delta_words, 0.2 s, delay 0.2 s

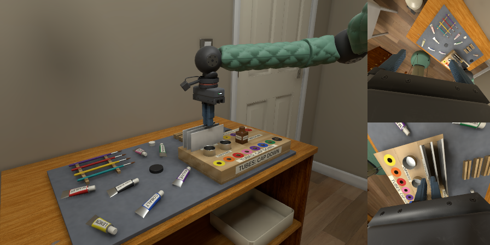R 77 253 782, 0 100 0, -59 0 81, 11. L -305 -221 533, 0 100 0, 45 0 89, 110. Camera 403, -1 31 95, 100 3 0

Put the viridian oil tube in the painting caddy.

R left 4 up 5 away 2 tipaway 1 ccw 1 tipright 1 L right 0
